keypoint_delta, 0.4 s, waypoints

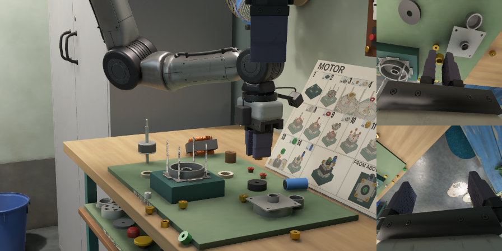R 93 58 708, 0 100 0, -10 0 -99, 94. L 142 300 1161, 0 100 0, 42 0 -91, 15. Base. Camera 418, 0 21 98, 100 0 0

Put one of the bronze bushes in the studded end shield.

R500500500500500500500500500 L379459546496500505500499497
